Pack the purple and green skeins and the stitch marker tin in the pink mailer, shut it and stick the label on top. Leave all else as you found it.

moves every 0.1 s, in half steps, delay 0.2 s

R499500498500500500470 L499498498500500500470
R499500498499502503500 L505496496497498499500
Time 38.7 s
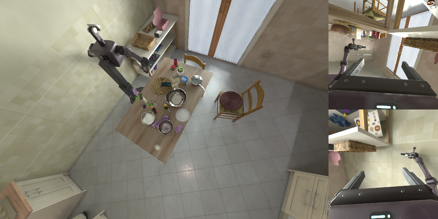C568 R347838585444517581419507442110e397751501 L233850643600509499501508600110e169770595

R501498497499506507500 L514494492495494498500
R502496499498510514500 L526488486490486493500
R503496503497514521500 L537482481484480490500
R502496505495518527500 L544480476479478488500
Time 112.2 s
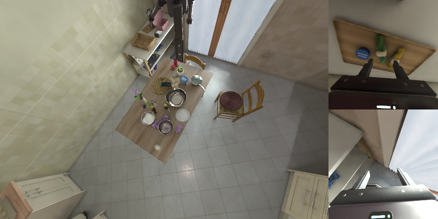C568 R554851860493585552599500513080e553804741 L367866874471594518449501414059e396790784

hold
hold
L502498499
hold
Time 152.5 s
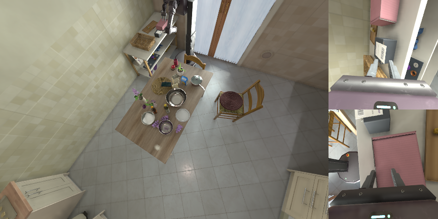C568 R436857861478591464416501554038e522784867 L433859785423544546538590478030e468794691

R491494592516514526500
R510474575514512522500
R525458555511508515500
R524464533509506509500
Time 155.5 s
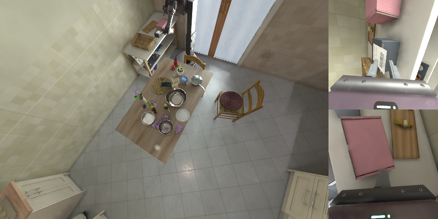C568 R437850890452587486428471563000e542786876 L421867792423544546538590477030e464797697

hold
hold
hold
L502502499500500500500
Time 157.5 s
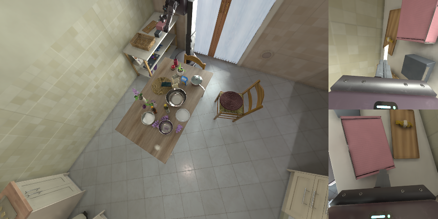C568 R437850890452587486428470563000e542787876 L416824818424545547538590477000e458800709

L518522597
L531546587
L541560576
L546568567
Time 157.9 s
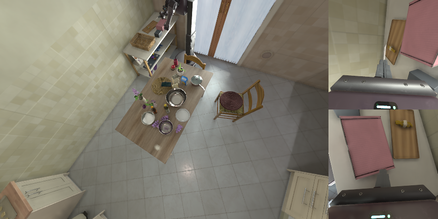C568 R437850890452587486428470563000e542787876 L417825841423545547538590477000e460806731

L546570562
L540562554500498500500
L535552543
L528550518
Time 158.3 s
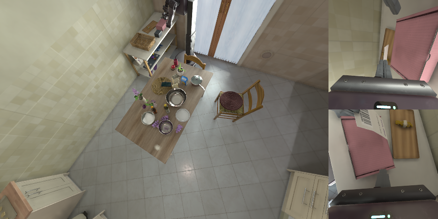C568 R437850890452587486428470563000e542787876 L427840856423544546538590477000e469808747

L523554494
L521552484
L518548485
L513540490
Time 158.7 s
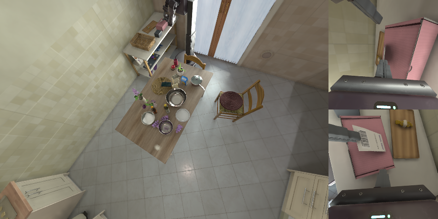C568 R437850890452587486428470563000e542787876 L433852860423544545538590477000e476808754

L508530494
L505516496
hold
hold
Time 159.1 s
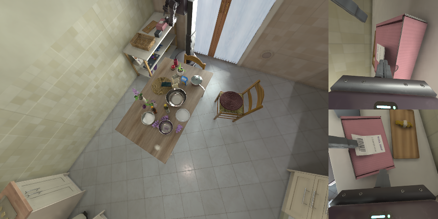C568 R437850890452587486428470563000e542787876 L435860858423544546538590477000e479809755

hold
hold
hold
R500498496 L498498495
hold
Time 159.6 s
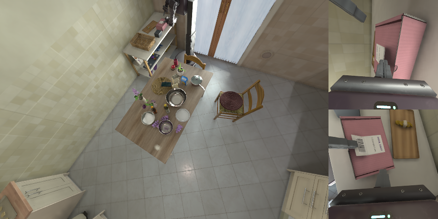C568 R437850890452587486428470563000e542787876 L435861858423544546538590477000e479809755

hold
hold
R493500490499504498500
R483504482497510497500
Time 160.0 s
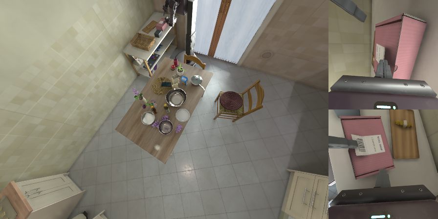C568 R437850890452587486428470563000e542787875 L435861858423545546538590477000e479809754

R468508468494520496500
R458514460491526495500
R450518453490530493500
R444518449490534492500
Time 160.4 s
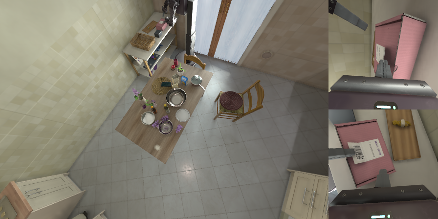C568 R432852885452587488435475572000e538788873 L435861858423544546538590477000e479809754

R443518447490534492500
R446518450490534493500
R456520456491528495500
R467524467494520496500
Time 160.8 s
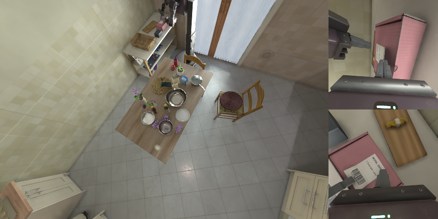C568 R419856875455589492454485587000e527789865 L435861858423545546538590477000e479809754

R483526482497512497500
R497524493 L501498497500500500514
R504514498
hold
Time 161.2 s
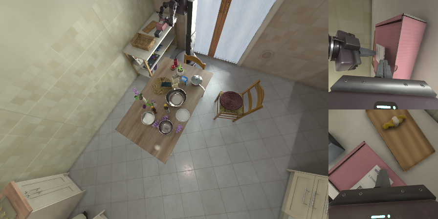C568 R412862869457590494466490594000e518788858 L435861858423545546538590477000e479809754

L502498499
hold
hold
L501498497
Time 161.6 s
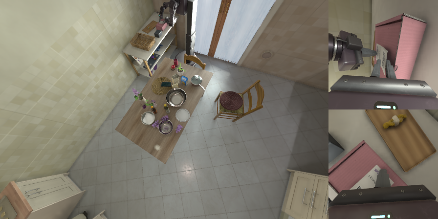C568 R412863869456590494466490593000e518788858 L435861858423545546538590477014e479809754

L510494493
L522490486e498502492
L541490475e504506485
L554496469
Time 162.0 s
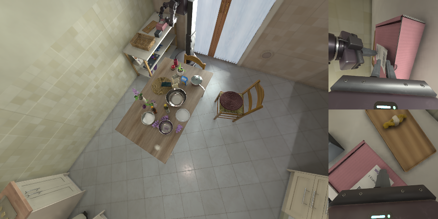C568 R412863869456590494466490593000e518788858 L436860857423545546538589477014e479809754

L541524475
L517548488
L502544499
R505504498 L494528505
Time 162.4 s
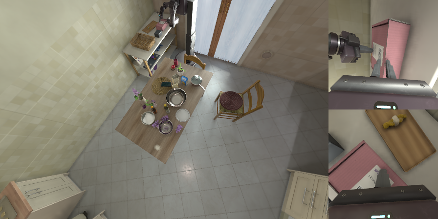C568 R412863869456590494466490594000e518788858 L445863851423545546538590477014e482811750

R516504493497502497500 L493514503
R529504482492504493500
R543506474491506489500 L501498497
R551506468488508488500
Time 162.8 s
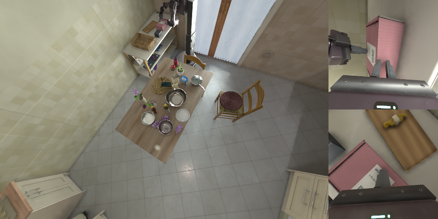C568 R414863868457590493467492594000e519788858 L444869852423544546538590477014e484810753

R555506466487508486500
R553506467487508486500
R551506468488508488500
R551506468488508488500
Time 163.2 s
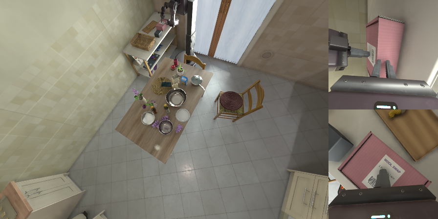C568 R424863862464592487473503596000e524793857 L444869852423545546538590477014e484810752

R547506472490506487500
R538504478491504489500
R522496486495506494500
R507484497499508498540 L499500498
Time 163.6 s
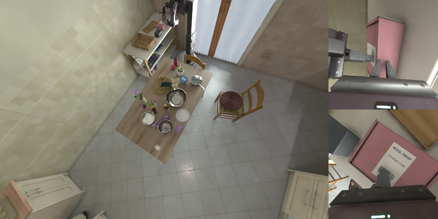C568 R432864857470594482479512597000e529797855 L444869852423544546538590477014e484810752

R499466507502514505540 L508500494
R501454517507522510540 L519496485500500500540
R510448531509526511540 L526488466501500502540
R519450542508528514540 L525482449501500502540
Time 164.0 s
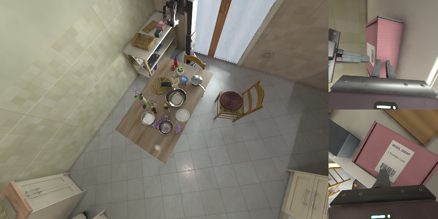C568 R434859857467593485488511599000e532799854 L445869852423545546538590477014e484810752

R522454543508526514540 L519478441500500500540
R519460537508522512500 L511476442500500500528
R512472527506518508500 L504480456
R507484516504512505500 L503488472
